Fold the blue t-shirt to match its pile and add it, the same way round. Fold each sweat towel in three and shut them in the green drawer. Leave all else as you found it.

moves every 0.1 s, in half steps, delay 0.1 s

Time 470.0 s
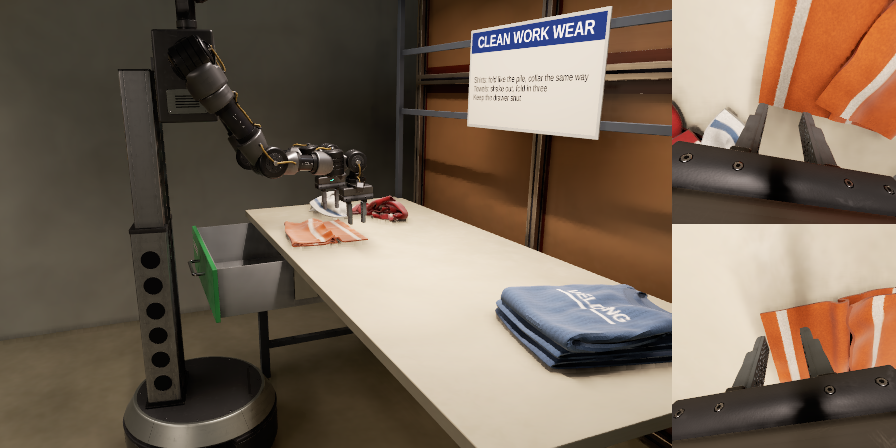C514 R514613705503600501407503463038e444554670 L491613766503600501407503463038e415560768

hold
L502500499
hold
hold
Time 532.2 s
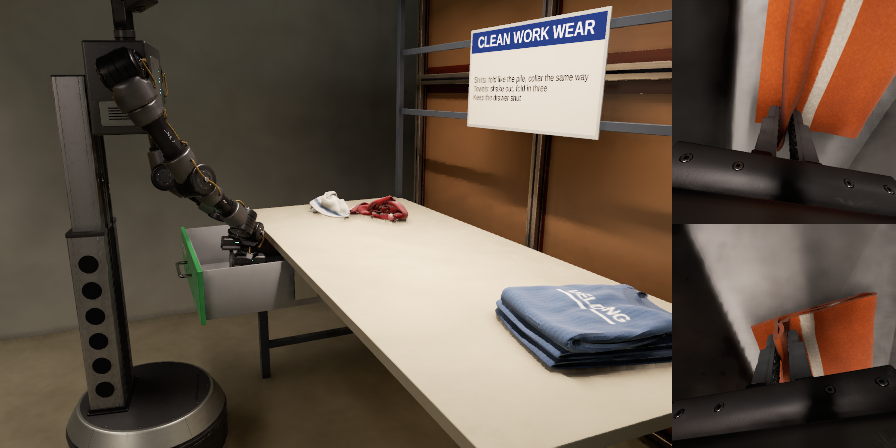C514 R415674702488599495408487464018e388567660 L392673760487599496408487464020e336578748

R500500500500500500540 L503500500500500500540
R500502500498500501540 L503500500500500500540
R500500500498500501538 L500500500500500500540
L499500498500500500540
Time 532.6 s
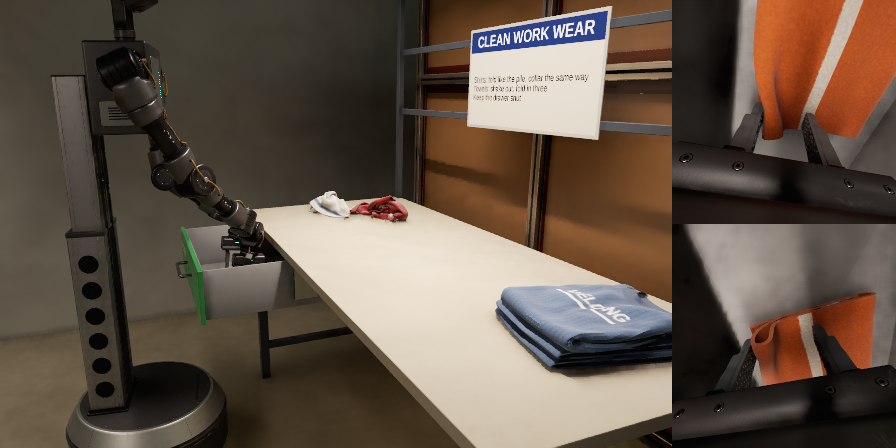C514 R415674702488599495408487464072e388566660 L392674760488599495408487464045e336578748

L500500500500500500540
L500500500500500500531
hold
hold
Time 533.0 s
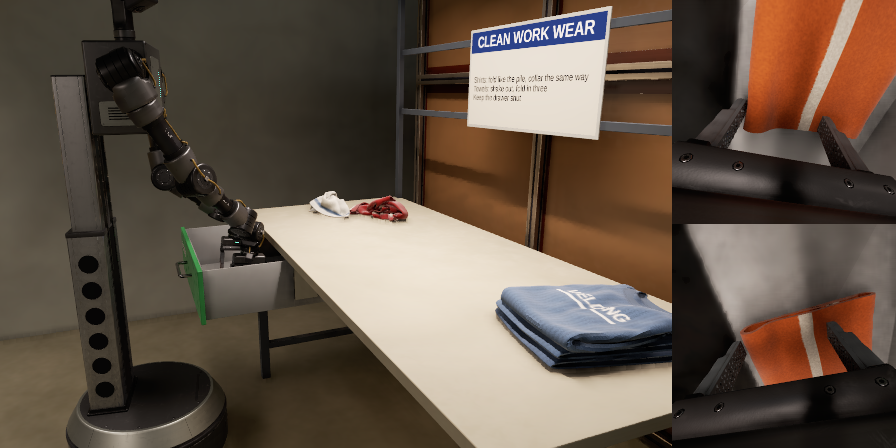C514 R415673702488599495408487464096e388566660 L392674760488599495408487464088e336578748

hold
hold
R500476500505500493500 L498474501502500493500e473502489
R500452500507500486500e464538418 L497450500504500486500
R496442495507500484500 L496438495506502482500
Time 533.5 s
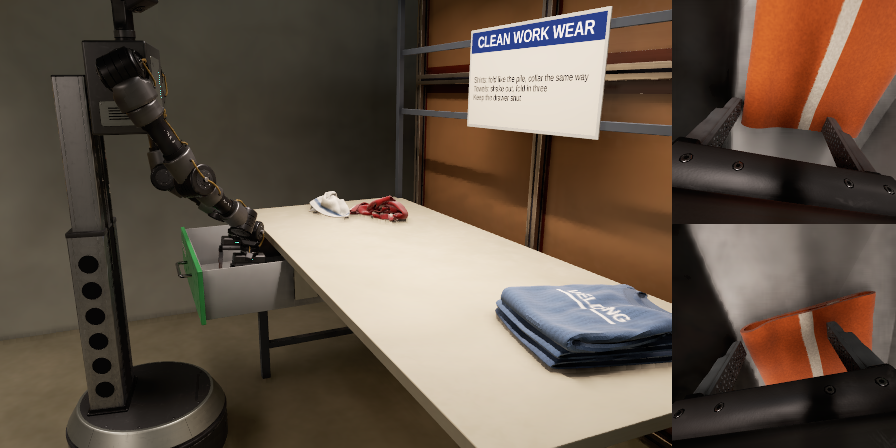C514 R415672702489599496407489464096e386568657 L392672760489599496408488464096e334578748

R496438498507500484464 L496436495506502482464
R497426500507500486500 L501426502506500485500
R503412503505500488500 L504414505504500489500
R504408502502500490500 L505408503504500492500
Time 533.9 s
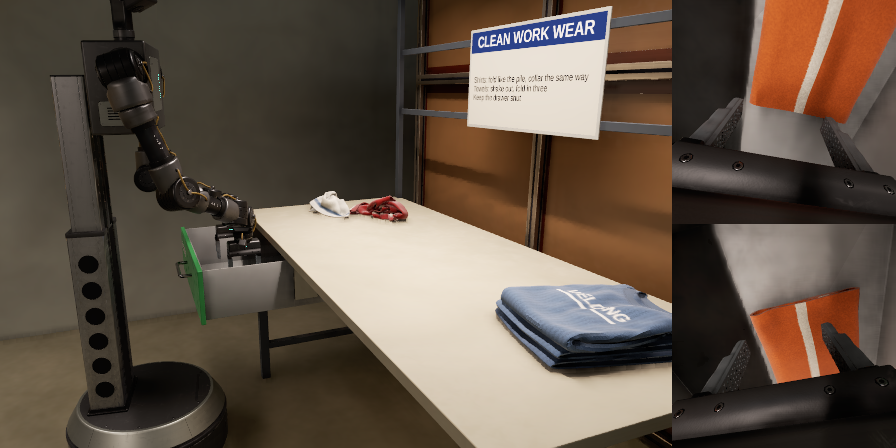C514 R414658702501600501407501464077e378574642 L392658760501600500407501464085e320578747

R504406502504500492500 L504404502504500492500
R504404502504500492500 L503404500502500490500
R504404502502500490500 L503404500502500490500
R504404502502500490500 L504404502504500492500e518486625
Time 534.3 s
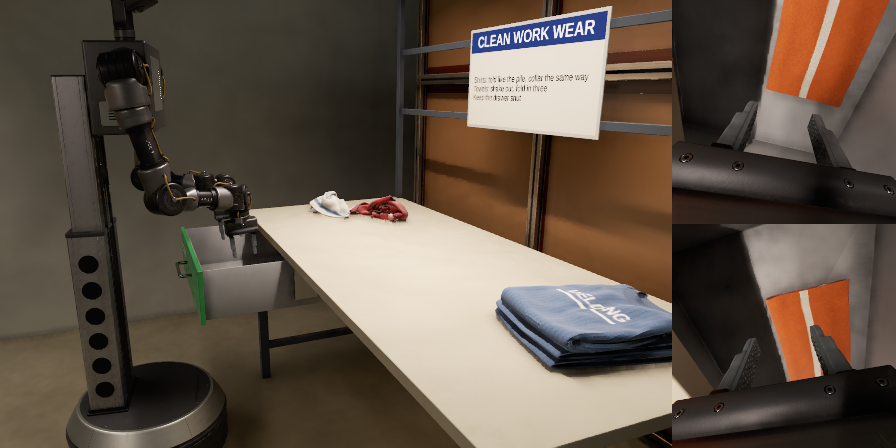C514 R415638702508600504407509464060e369577640 L393638760508600503407509464060e314579763

R508406504502500490480 L508406506504500492480e534478623
R534418516504500486500 L532418520505500488500e541480588
R561430530506500482500 L559428534504500483500e545486551
R579434536507500481500 L576434541506500482500
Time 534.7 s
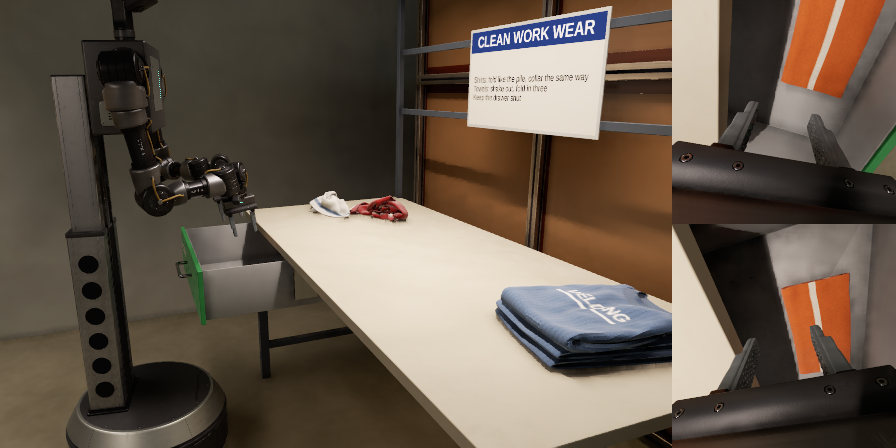C514 R418619704516598507408517464060e360577648 L395619762516598507408518464052e319575787

R582434539507500481500 L578434544507500481500
R578434541507500481500 L577434546507500481500
R576432541507500481500 L575432547507500481500
R574434540507500481500 L574434545507500481500
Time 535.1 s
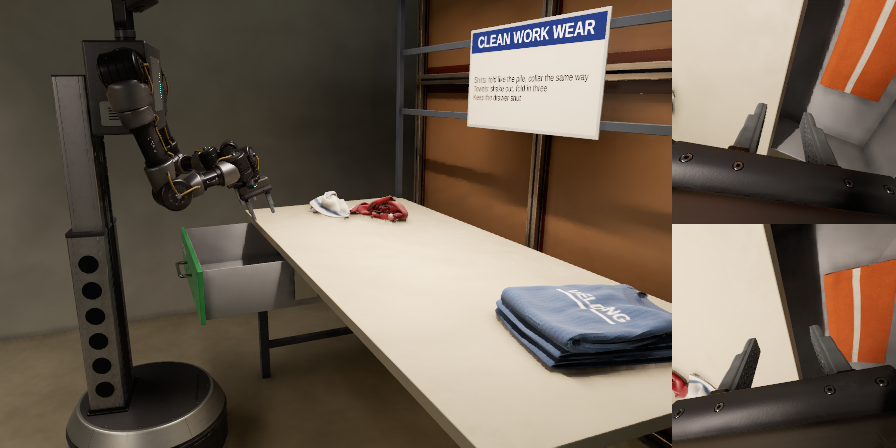C514 R435606712529595512412532465054e373574652 L411605771529595511412532466040e329572794

R572438537507500481500 L570438544507500481500
R546462521505500488500 L544462525
R516486507 L518486509502500496500
hold
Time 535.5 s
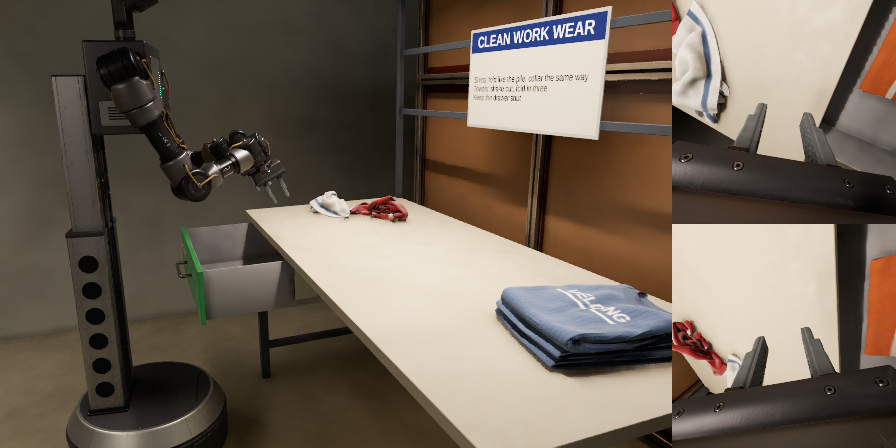C514 R448594719540590516416543467040e387569654 L424594779540590515416543467040e337571795

hold
hold
R502500499 L500500500
B504500503
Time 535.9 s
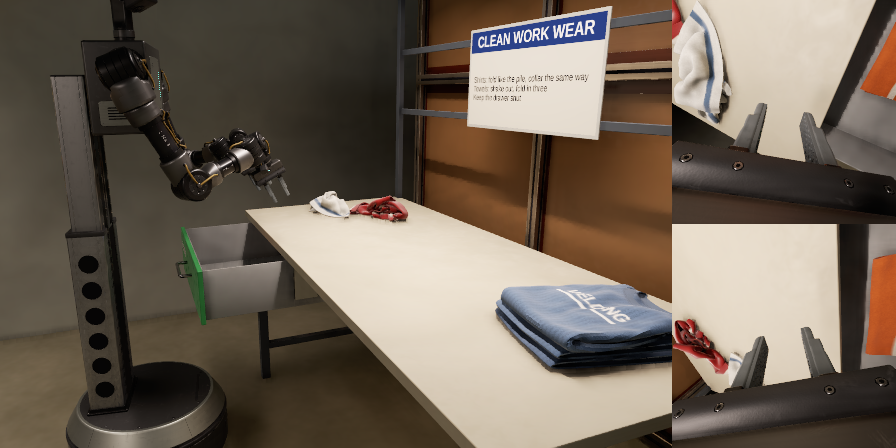C514 R448593719541590516416544467040e387569654 L424593780541590516416543467040e338571795

B514500510
B529501520
L505504503 B543501530
R511508507 B553502535
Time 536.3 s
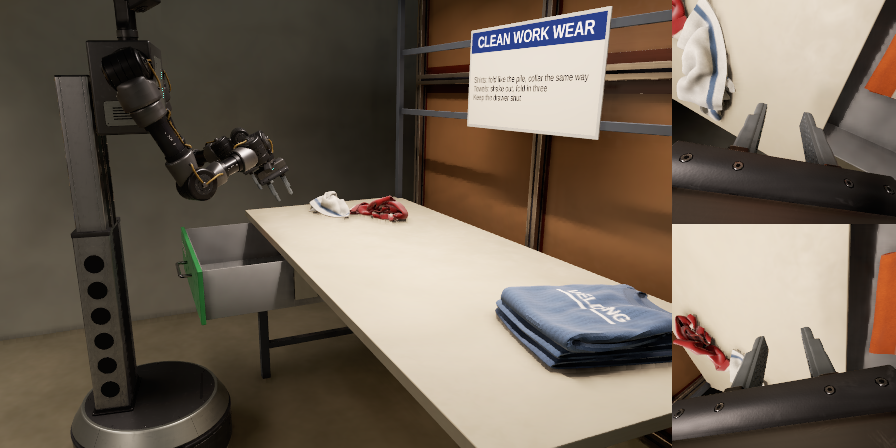C514 R451593722541590517417544465040e394569657 L426593782541590517417544466040e340571797

B557502539
B556502539
L496498501 B550502534
B541501528
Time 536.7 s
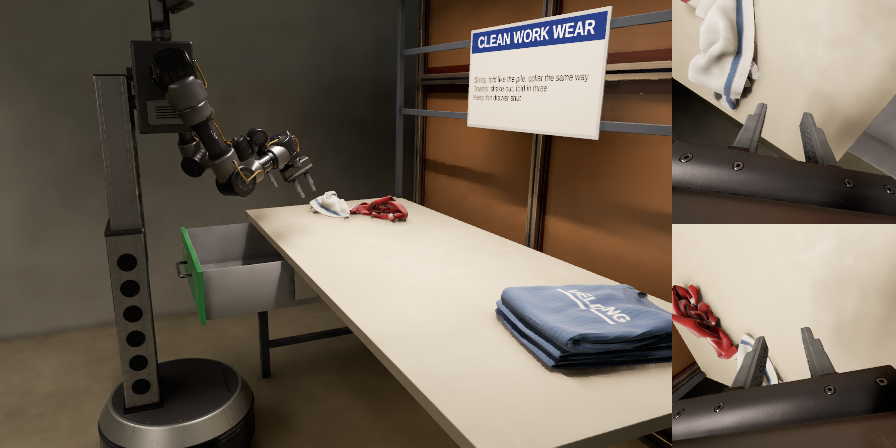C514 R472594746538590522422543455040e420569672 L440594802537590521421543456040e351571805

B527501517
R496496495 L499498496 B511500507
hold
hold
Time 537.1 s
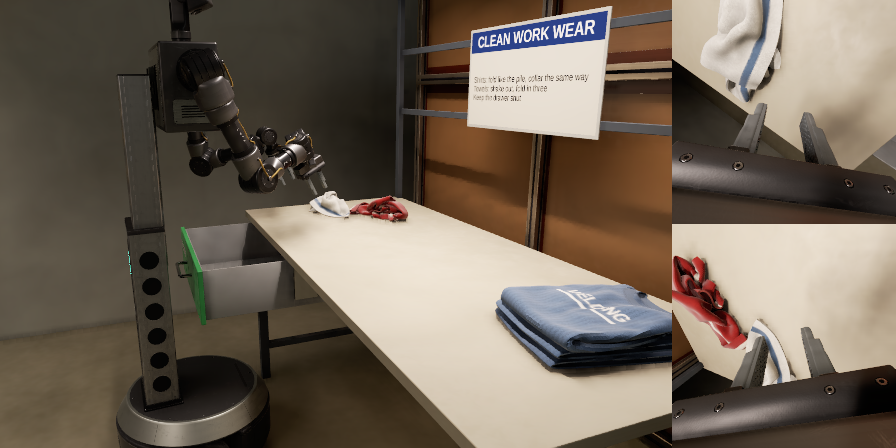C514 R481594758536590524424543451040e433569681 L445594812536590523424543451040e356571809

L495496497
hold
hold
hold
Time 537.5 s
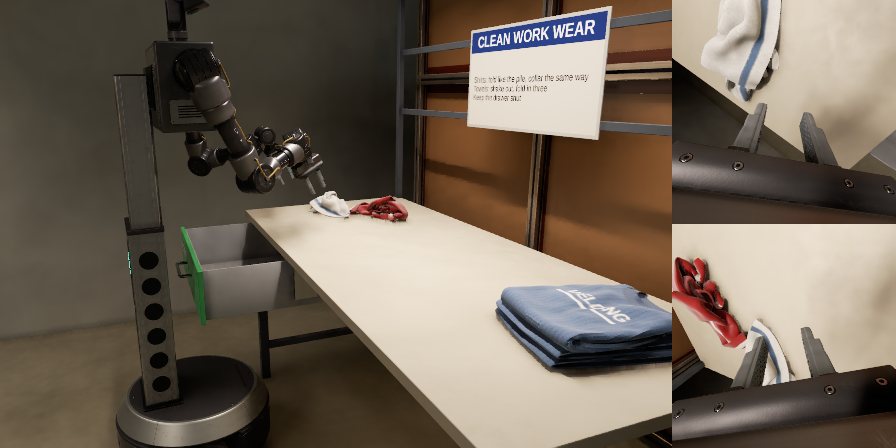C514 R479593757537590524425544451040e432569681 L444593811537590523424544451040e356571809

hold
hold
B500500495
B500500481
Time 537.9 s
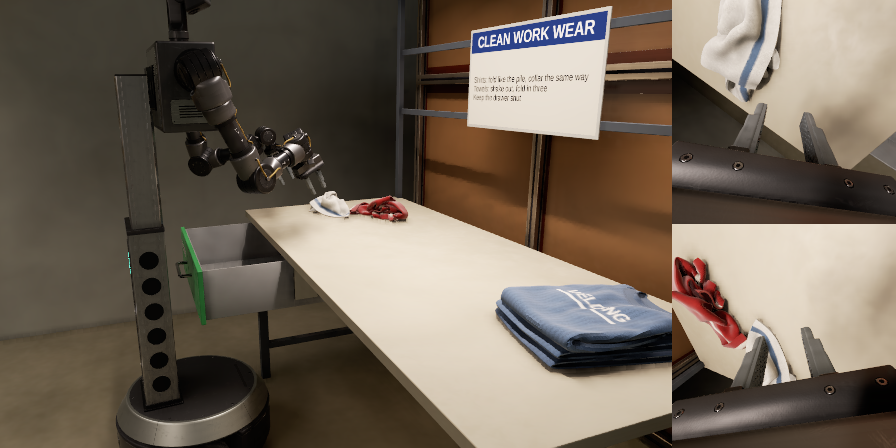C514 R480593757537590524425544451040e432569681 L444593811537590523424543451040e356571809

B500500463
R502500496 L503500497 B500500449
R502500493 L503498495 B500500441
B500500442
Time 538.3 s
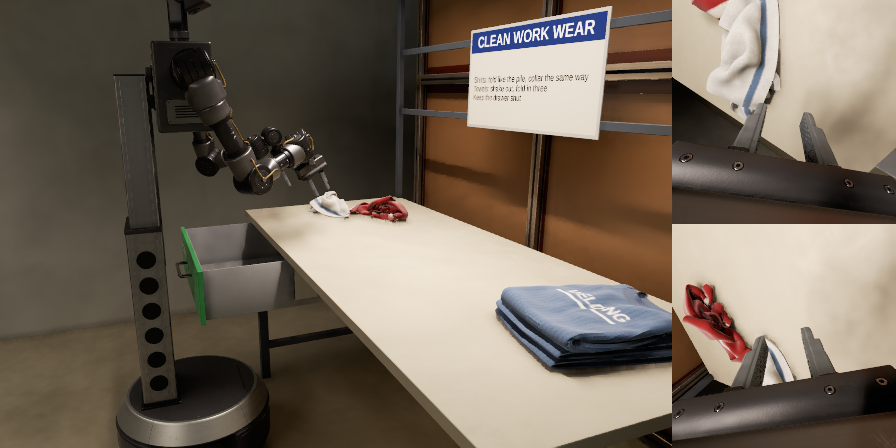C514 R483594748538590521421544457040e430569674 L452594805538590520421543457040e366571809

B500500451
B500500469
R498498504 L497500503 B500500487
R497498505 L495500504
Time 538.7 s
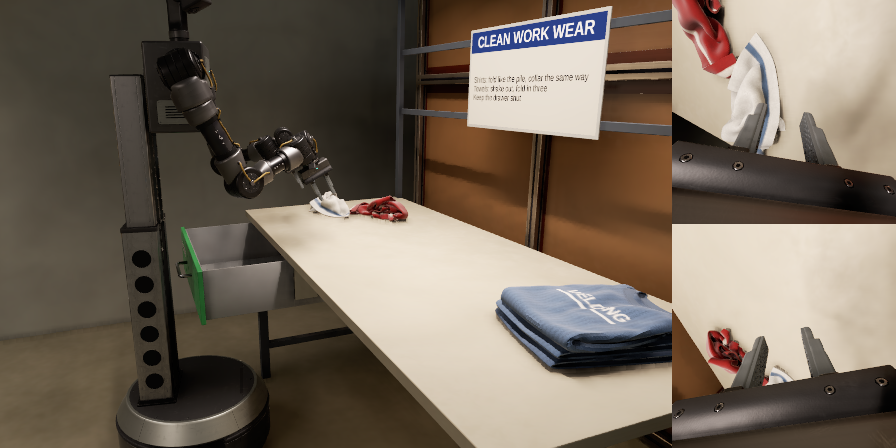C514 R489594726541590515415544470040e424569664 L468593788541590514415543471040e381571807

hold
R500500500
hold
hold
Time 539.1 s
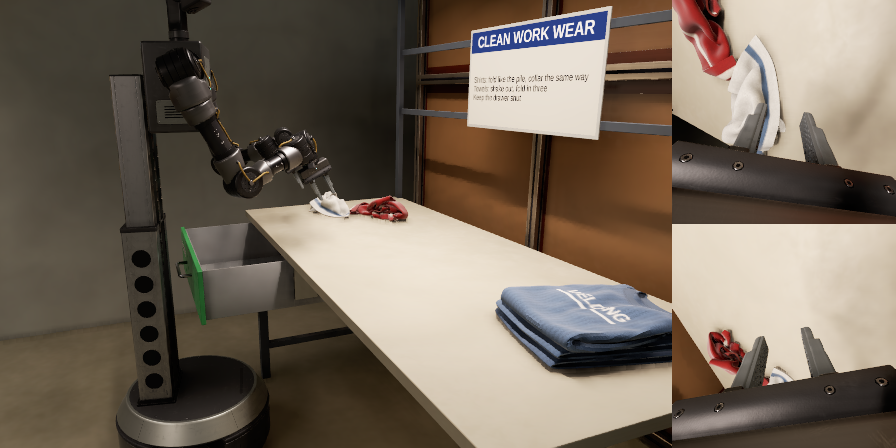C514 R489593727541590515415544470040e424569664 L467593788541590514415543471040e381571807

hold
hold
R501498492502500499504 L517510502495486504494
R500496482503500497500 L534522503491472508500
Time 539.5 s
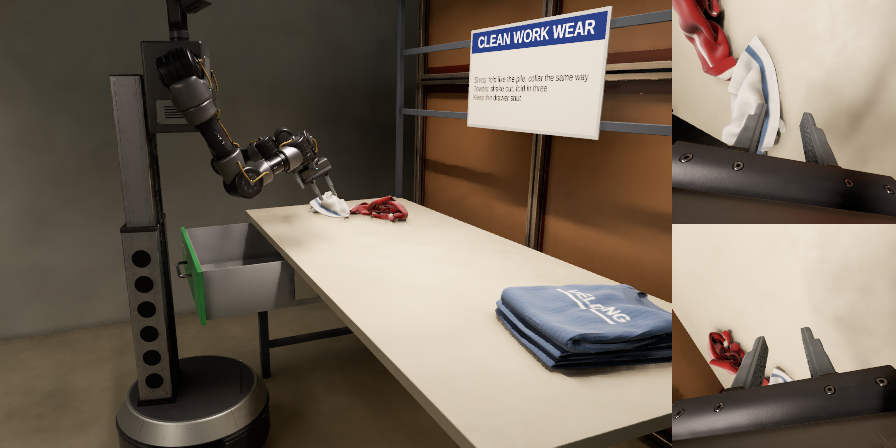C514 R489593726541590515415544470040e424569664 L467593788541590514415543471040e381571807

R502496477506500498500 L544528503488466510500
R502496477506500498500 L544528503488466510500
R501496479505500496500 L541528502488466510500
R501494479505500496500 L539526504488466510500
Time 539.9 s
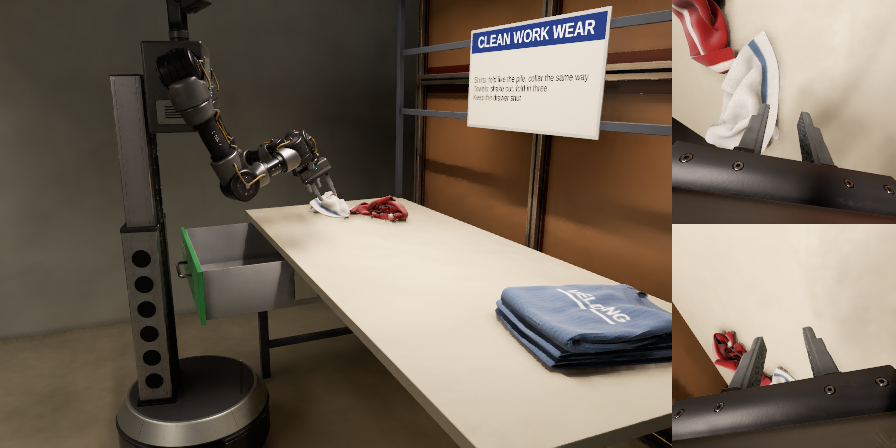C514 R489593723542589517416546472044e421571661 L474598789533593515420536452034e391571800

R501496479505500496500 L541526505489464509500
R501496479506498498500 L542526504489464509500
R503496479505498496500 L541526502489466509500
R502496477505500496500 L543526501488466510500
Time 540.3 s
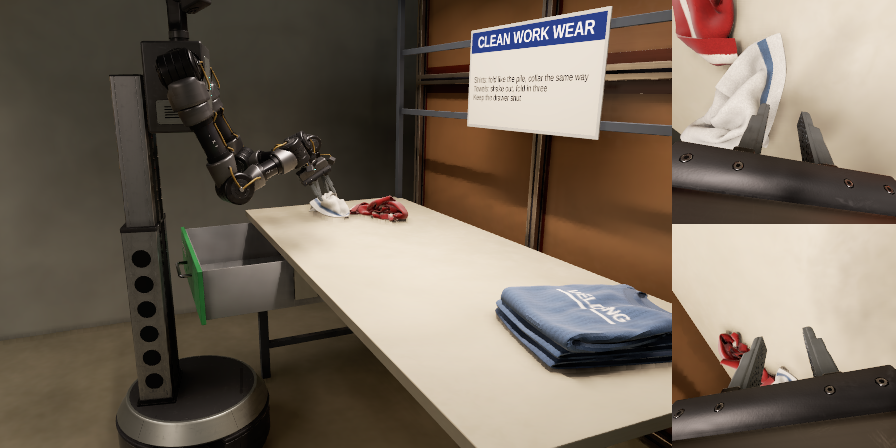C514 R489592718545587521417549473044e418572659 L484605790521597513435524428034e402569792

R502496477505500496500 L541526502488466510500
R501496479506500498500 L543526501489466509500
R501494479506500498500 L541526502489466509500
R502494480505500496500 L541524502489466509500
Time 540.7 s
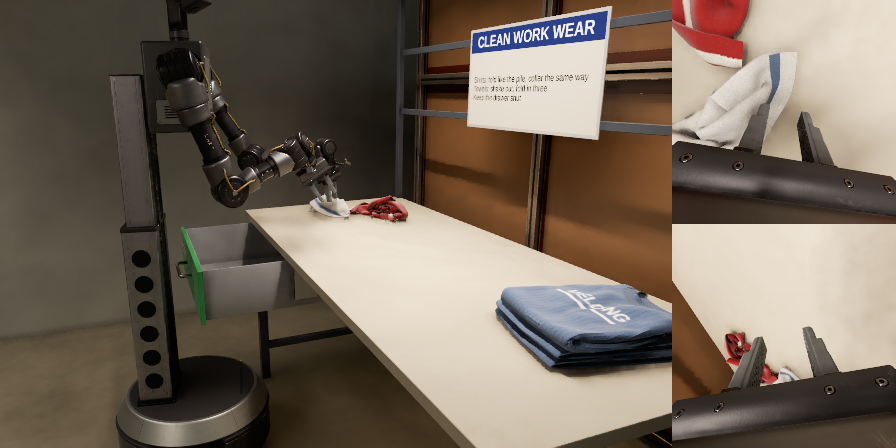C514 R490591714547585524418552474044e414574657 L492610790512599509450514414034e414565782

R502496480505500496500 L541524502489466509500
R502496480505500496500 L540524501489468509500
R500496487 L524514498492480506500
L510504500
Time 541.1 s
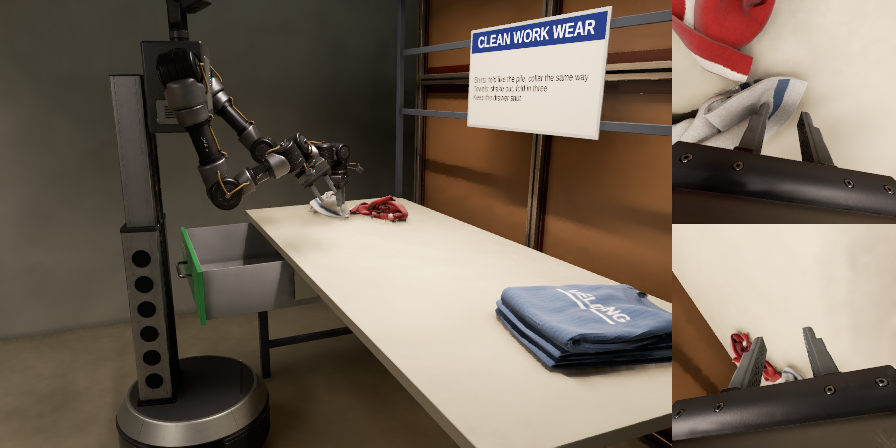C514 R490590709549583528420555476044e410575656 L501616790503600502475502403034e428555774

hold
R498500501 L498498501
L500502500
L501520502
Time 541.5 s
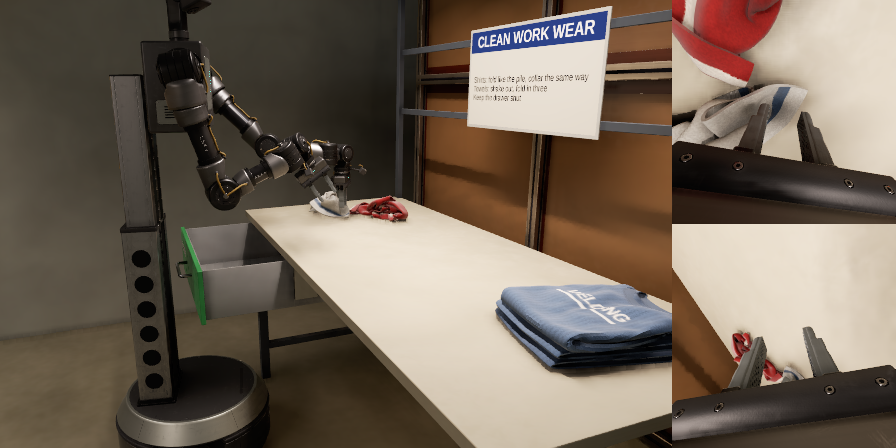C514 R490590709549583528420555477044e410575657 L502616790502600500478501402034e430553773

L504536502
L504546502501500502500
L504542505
L501528502
